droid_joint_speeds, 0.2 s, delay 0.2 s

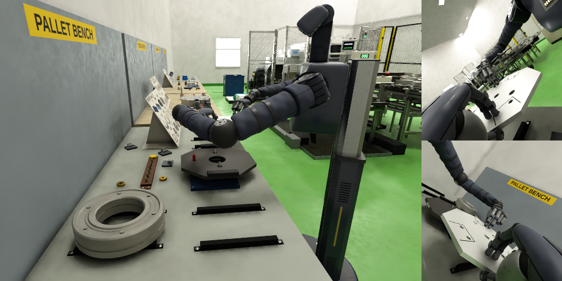R joints 40 78 -57 123 144 -30 -76, 417 -159 140, 18 56 -81, 25 77 58, 22, tips 15 25 124, 22 62 123, 6 62 122, -10 43 56, -22 42 51. L joints 62 39 -66 85 138 -70 -80, 486 51 139, -18 -55 -81, 25 78 -58, 21, tips 16 -25 124, 23 -58 122, 6 -62 122, -10 -43 56, -22 -42 51. Torso joints 694. Base. Camera 81 1141 463, 34 -88 -32, -93 -36 0

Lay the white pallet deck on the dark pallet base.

[0.65, -0.41, -0.73, 0.26, -1.40, 0.46, 1.46, 0.93, 0.000, 0.004, -0.005, 0.000, 0.000, 0.000, 0.000, 0.000, 0.000, 0.000, 0.000, 0.000, 0.000, 0.000, 0.000, -0.09, 0.40, 0.10, 0.05, 0.16, -0.29, -0.19, 0.94, 0.000, 0.000, 0.000, 0.000, 0.000, 0.000, 0.000, 0.000, 0.000, 0.000, 0.000, 0.000, 0.000, 0.000, 0.000, -0.001, 0.000, 0.000, 0.00]
